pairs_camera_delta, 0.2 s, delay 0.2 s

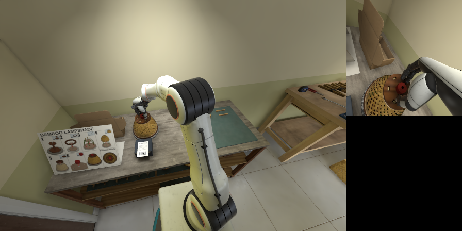R -240 -6 891, 1 71 70, -70 -49 51, 54, tips 21 29 177, 34 104 178, 8 104 178, -14 58 93, -31 55 85. Base. Camera 822, 0 -71 -71

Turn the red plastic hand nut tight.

position x=-1 y=-1 z=+0 rotation rx=-0.4 ry=-8.8 rz=-7.5 grip=+1 thumb thumb_x=-1 thumb_y=-1 thumb_z=+0 index index_x=+0 index_y=+1 index_z=+0 middle middle_x=+0 middle_y=+0 middle_z=+0 ring ring_x=+0 ring_y=+0 ring_z=+0 little little_x=+0 little_y=+0 little_z=+0 | base forward=+0 left=+0 turn_left=+0.0
